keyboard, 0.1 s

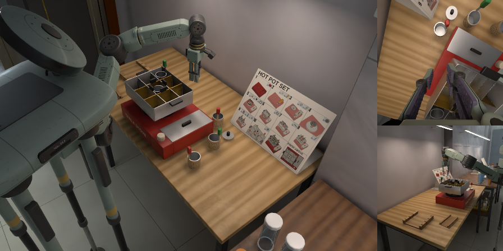R 35 822 1216, -1 100 0, -46 0 -89, 30. Base. Camera 1080, 0 68 73, 100 0 0

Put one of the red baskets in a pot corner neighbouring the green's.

> d20 f14 s16 q3
